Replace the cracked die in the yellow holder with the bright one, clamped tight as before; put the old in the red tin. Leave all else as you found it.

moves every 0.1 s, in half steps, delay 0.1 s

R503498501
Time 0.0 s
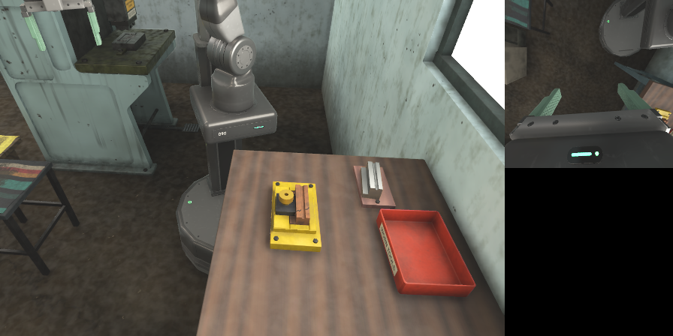C540 R395575443500600500595500530110e469498495

B504501500
B514503500
B521505500
B519505500
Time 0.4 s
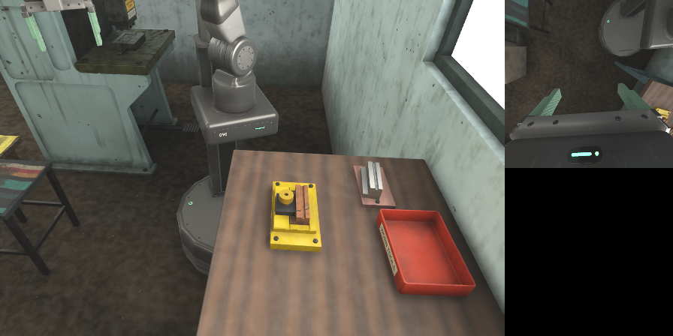C540 R397575439500600500595500530110e472498491

hold
hold
hold
hold
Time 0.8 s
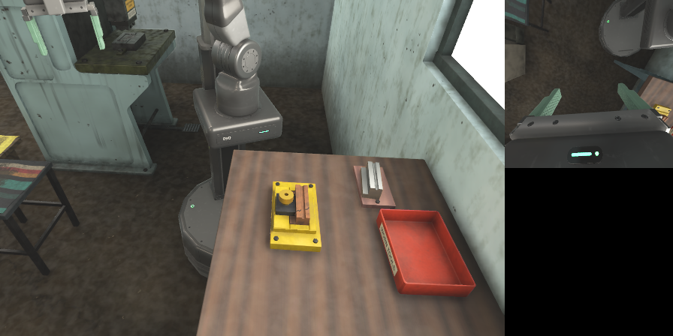C540 R398575437500600500595500530110e473498489

R504500498
hold
hold
R515504494500516500460
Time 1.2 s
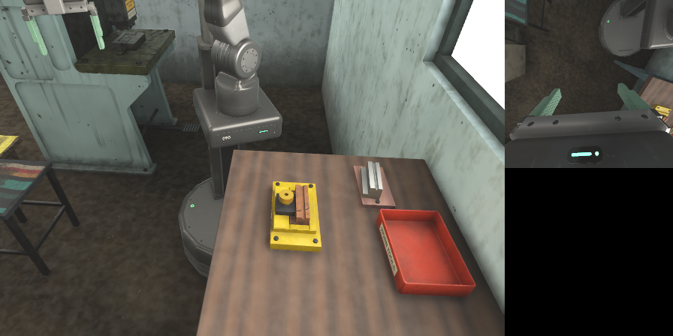C540 R399575437500600500595500530110e473498489

R531508485500532500460
R554514474500536500460
R570522465500536500500
R583528460500536500500
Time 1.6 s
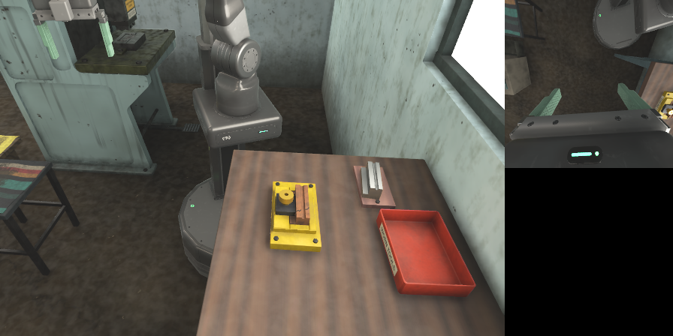C540 R407578432500600500600500508104e475497490

R588528456500536500460
R590528455500536500478
R590528455499538498500
R590528455497538499500
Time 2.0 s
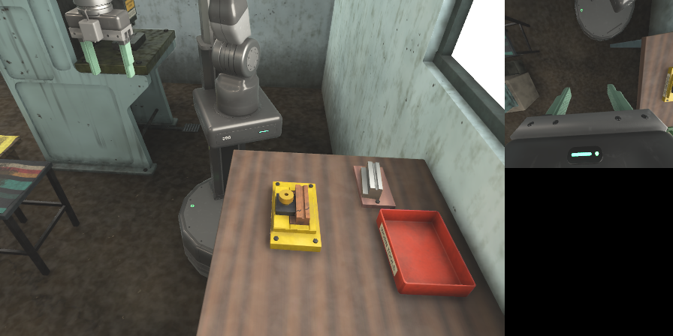C540 R425584422500600501598500481070e480497491

R590528455498536501500
R590530455500536500500
R590530455499538498500
R588530456499538498500
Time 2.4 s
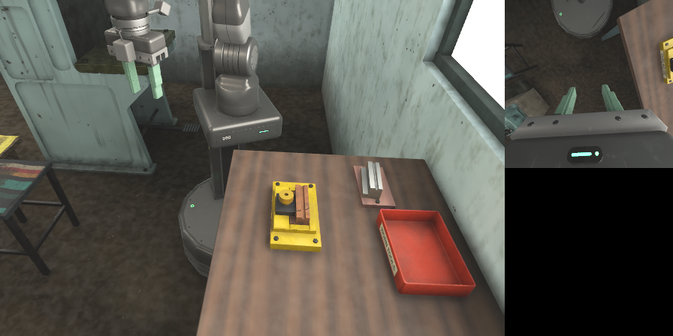C540 R447592411500600501587501451050e484497488

R588528456499536498500
R589528453499536498500
R590530455499536498500
R590530455497536499500
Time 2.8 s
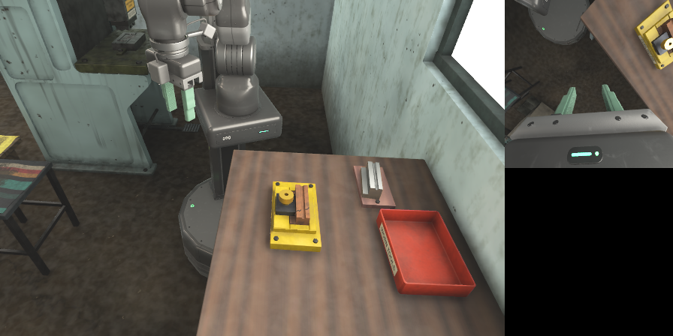C540 R467598401500600501570501429050e487498481

R588528456498538501500
R587528454500538500500
R587528454499536498500
R587528454499536498500
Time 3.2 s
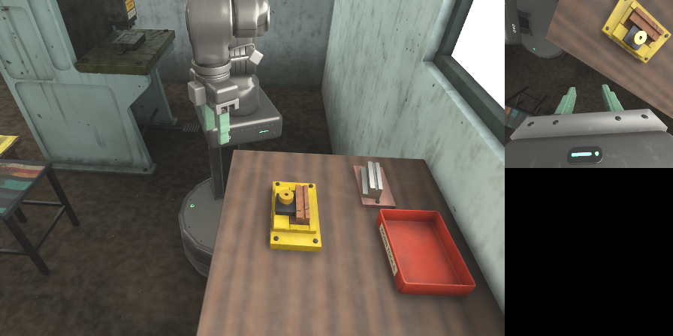C540 R483604392499600501551501414050e491500474

R588528456499538498500
R586528456499538498500
R583528460497536499500
R570524465498536501500
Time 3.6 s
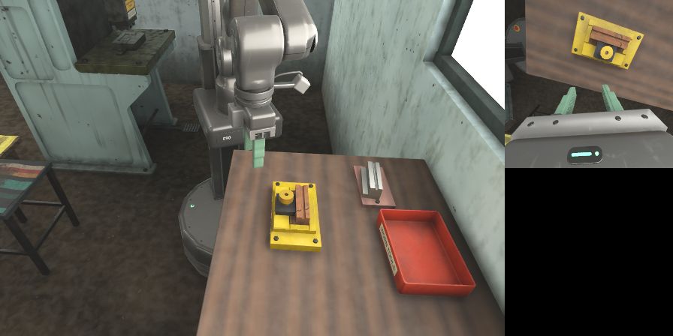C540 R505611381500600500521500402050e500506460

R556518473500536500500
R537510480499538498500
R525506488499538498500
R513502495499536498500
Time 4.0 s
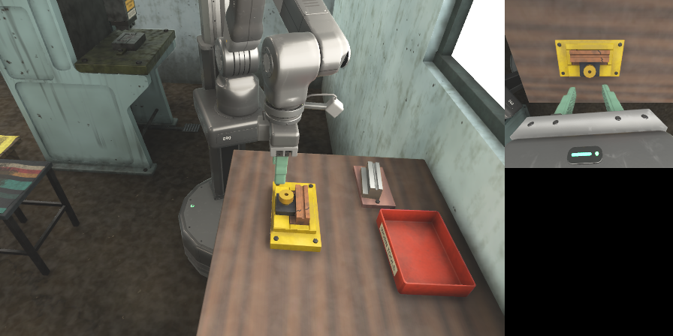C540 R514614376500600500496500400050e504509456

R506502498500532500500
R503500501498520501500
R501498502
hold
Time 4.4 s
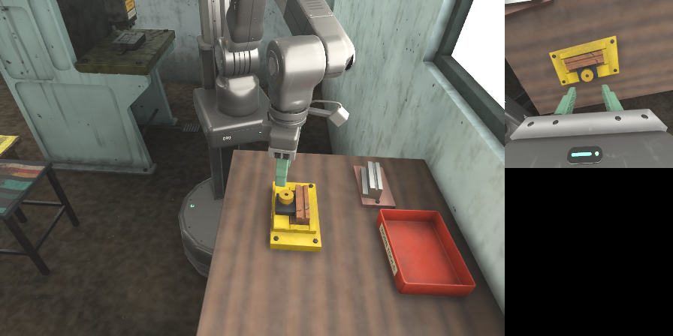C540 R515615375500600500477500403050e505509454

R498498501500500500500
hold
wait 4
R500498504
hold
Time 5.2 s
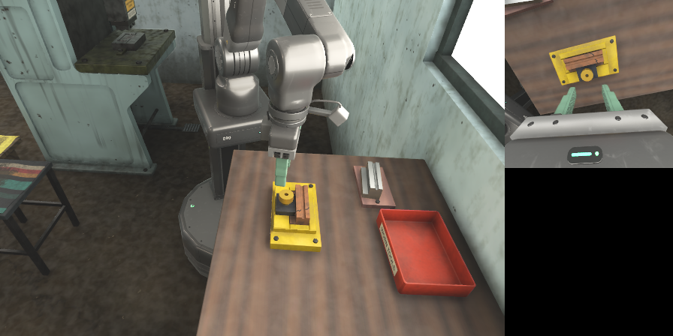C540 R515615375500600500477500403050e505509455

hold
hold
R503512503500512500494
R508528503500524500500
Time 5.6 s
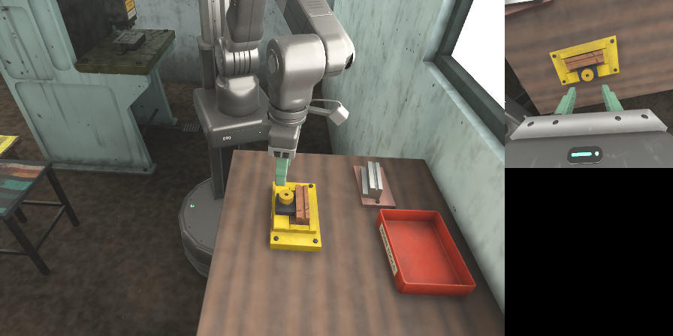C540 R515614375500600500477500403050e505509455

R512548504500530500500
R514558503500528500500
R510554503499520498500
R503542503499510498500
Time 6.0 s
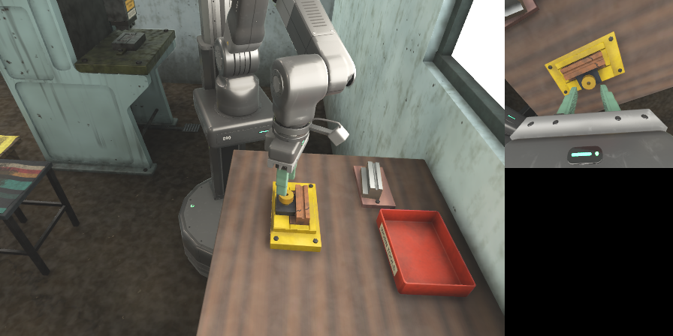C540 R518626375500600500457500410044e508513449

R500524504500504500500
R499512503
hold
hold
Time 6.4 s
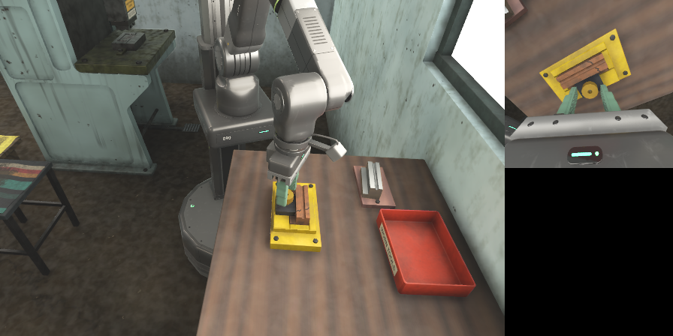C540 R518631376500600500454500411044e509514447

R500498500500500500460
R500498500500500500460
R499498503500500500460
R499498503
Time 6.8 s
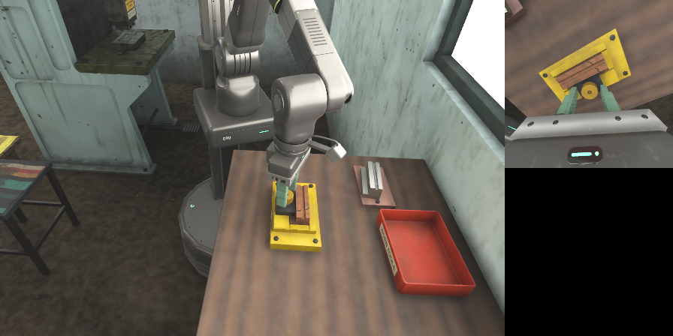C540 R518631376500600500454500411044e509514447

R499498503500500500463
hold
hold
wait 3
R502500504500490500500
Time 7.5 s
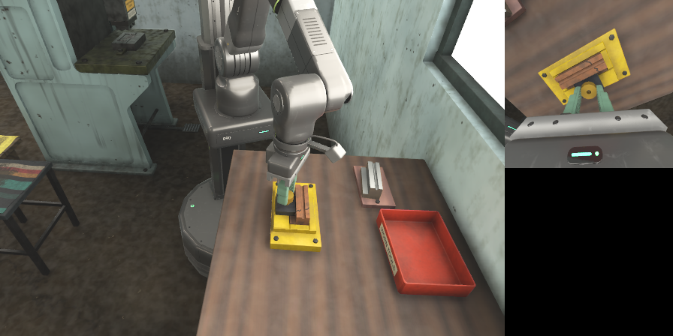C540 R518631375500600500454500411029e509514447

R502500504500476500500
R502498504500458500500
R502498504500440500500
R502498504500418500500
